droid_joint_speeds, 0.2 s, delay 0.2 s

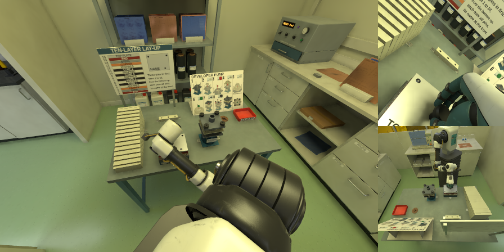R joints 0 16 121 -11 -92 38, 399 -356 132, 0 -5 -100, 79 -62 3, 20, tips 15 30 123, 21 62 125, 3 67 126, -13 59 122, -28 61 109. Torso joints 442. Base. Head -52 46. Camera 41 -68 706, 43 -55 -72, -78 -62 0

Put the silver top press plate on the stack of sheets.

[0.02, -0.08, -0.01, -0.07, 0.01, -0.05, 0.94, 0.000, 0.000, 0.000, 0.000, 0.000, 0.000, 0.000, 0.000, 0.000, 0.000, 0.000, 0.000, 0.000, 0.000, 0.000, 0.000, 0.000, 0.000, 0.00, 0.00, 0.00]
